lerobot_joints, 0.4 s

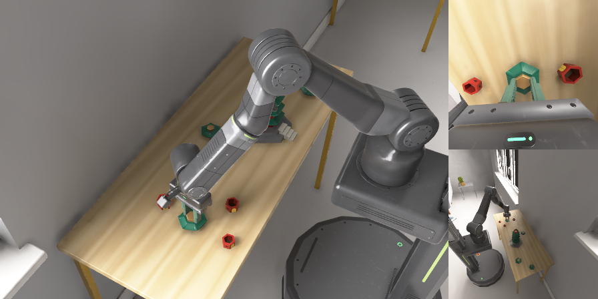R joints -44 61 80 0 39 -35, 496 326 735, 0 0 -100, 98 -19 0, 28. Torso joints 441. Base. Camera 59 966 1852, 31 -60 -74, -89 -47 0
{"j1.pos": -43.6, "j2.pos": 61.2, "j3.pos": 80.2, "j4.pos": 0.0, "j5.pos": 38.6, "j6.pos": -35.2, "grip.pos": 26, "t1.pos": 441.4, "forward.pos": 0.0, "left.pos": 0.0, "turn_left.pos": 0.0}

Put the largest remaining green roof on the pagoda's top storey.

{"j1.pos": -38.9, "j2.pos": 53.3, "j3.pos": 87.7, "j4.pos": 0.0, "j5.pos": 38.9, "j6.pos": -41.4, "grip.pos": 18, "t1.pos": 441.4, "forward.pos": 0.0, "left.pos": 0.0, "turn_left.pos": 0.0}
